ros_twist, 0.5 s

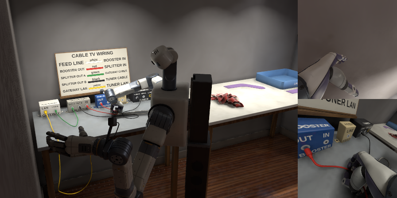R 508 -552 -2, 25 -13 -96, -47 -88 0, 7, tips 18 31 106, 18 63 108, 6 43 75, -10 40 66, -22 39 59. L 370 502 385, 75 -66 1, -66 -75 -9, 96, tips 15 12 123, 21 -106 124, 4 -106 125, -13 -107 122, -28 -104 102. Base. Camera -66 1326 849, 15 -92 -36, -99 -16 0

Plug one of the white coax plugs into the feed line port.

right_twist: {linear: {x: 0.000, y: 0.000, z: 0.000}, angular: {x: 0.00, y: 0.00, z: 0.00}}
right_gripper: {position: 0.001}
right_thumb: {thumb_x: 0.000, thumb_y: -0.008, thumb_z: 0.000}
right_index: {index_x: 0.003, index_y: -0.009, index_z: 0.000}
right_middle: {middle_x: 0.000, middle_y: 0.000, middle_z: 0.000}
right_ring: {ring_x: 0.000, ring_y: 0.000, ring_z: 0.000}
right_little: {little_x: 0.000, little_y: 0.000, little_z: 0.000}
left_twist: {linear: {x: 0.000, y: 0.000, z: 0.000}, angular: {x: 0.00, y: 0.00, z: 0.00}}
left_gripper: {position: 0.096}
left_thumb: {thumb_x: 0.000, thumb_y: 0.000, thumb_z: 0.000}
left_index: {index_x: 0.000, index_y: 0.000, index_z: 0.000}
left_middle: {middle_x: 0.000, middle_y: 0.000, middle_z: 0.000}
left_ring: {ring_x: 0.000, ring_y: 0.000, ring_z: 0.000}
left_little: {little_x: 0.000, little_y: 0.000, little_z: 0.000}
cmd_vel: {linear: {x: 0.000, y: 0.000}, angular: {z: 0.000}}
